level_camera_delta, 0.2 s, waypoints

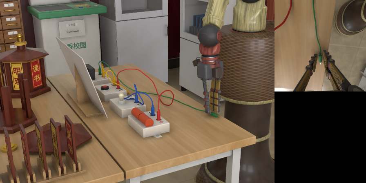R 268 595 1416, 4 100 -7, 84 0 55, 22. Camera 1407, -1 35 94, 100 3 0

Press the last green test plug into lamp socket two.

R500513500500502500500
